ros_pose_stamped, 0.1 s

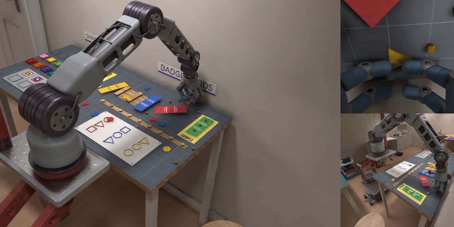R 1004 -31 815, 22 -1 -98, 7 100 0, 12, tips 18 -14 131, 18 14 131, -18 14 131, -18 -14 131. Base. Camera -138 -694 1657, 67 46 -58, 59 -80 5
pose: {position: {x: 1.0044, y: -0.0313, z: 0.8151}, orientation: {x: 0.035, y: 0.993, z: -0.003, w: 0.109}}
gripper: {position: 0.0120}
thumb: {thumb_x: 0.0184, thumb_y: -0.0142, thumb_z: 0.1307}
index: {index_x: 0.0184, index_y: 0.0137, index_z: 0.1307}
middle: {middle_x: -0.0184, middle_y: 0.0137, middle_z: 0.1307}
ring: {ring_x: -0.0184, ring_y: -0.0138, ring_z: 0.1307}
base: {forward: 0.0000, left: 0.0000, turn_left: 0.000}

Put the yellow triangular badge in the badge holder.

pose: {position: {x: 1.0048, y: -0.0312, z: 0.8072}, orientation: {x: 0.035, y: 0.993, z: -0.003, w: 0.113}}
gripper: {position: 0.0070}
thumb: {thumb_x: 0.0184, thumb_y: -0.0107, thumb_z: 0.1307}
index: {index_x: 0.0184, index_y: 0.0103, index_z: 0.1307}
middle: {middle_x: -0.0184, middle_y: 0.0103, middle_z: 0.1307}
ring: {ring_x: -0.0184, ring_y: -0.0103, ring_z: 0.1307}
